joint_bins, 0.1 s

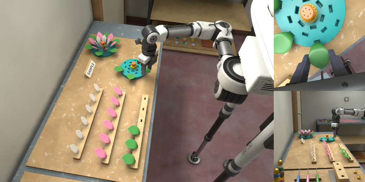R joints 94 90 -83 123 94 -96 -121, 582 -216 866, 0 0 -100, -50 -87 0, 41. Torso joints 567. Base. Camera 534 580 1652, 7 -63 -77, -99 -16 4

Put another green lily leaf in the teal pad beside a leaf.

128 127 127 128 127 128 128 89 128 128 128 128
